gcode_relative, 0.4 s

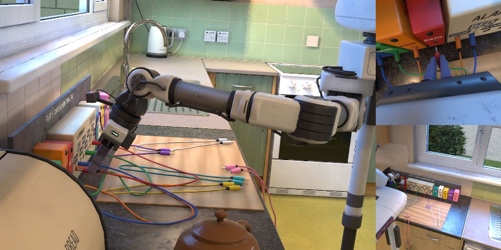R 858 212 76, 48 -1 -88, -2 -100 0, 10. Base. Camera 705 1407 456, -4 -97 -22, -100 3 7

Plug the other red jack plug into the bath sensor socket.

G91 G1 X7.0 Y0.1 Z-10.3 A0.0 B0.0 C0.0 S0.0
